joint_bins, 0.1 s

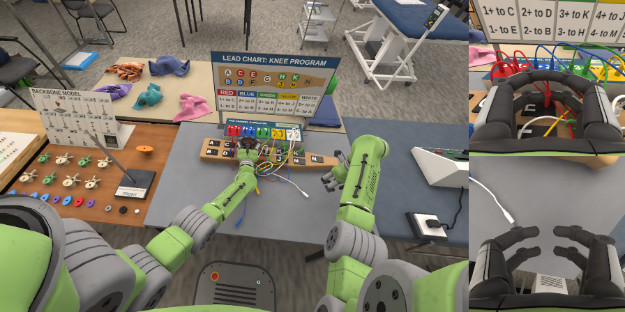R joints 22 -12 75 35 42 -121 91, 489 -361 845, 1 0 -100, 32 -95 0, 19, tips 19 -18 130, 18 17 131, -18 18 131, -18 -18 131. L joints -28 3 43 20 50 37 29, 697 3 849, 99 0 -11, 0 -100 1, 0, tips 18 6 131, 18 -5 131, -18 -9 126, -18 10 131. Torso joints 709. Base. Camera 100 7 1546, 57 6 -82, 11 -99 0

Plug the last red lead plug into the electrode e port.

128 128 128 128 128 128 128 38 128 128 128 128 128 128 128 128 128 128 128 128 128 128 129 128 128 128 128 0 128 128 128 128 128 128 128 128 128 128 128 129 128 128 128 128
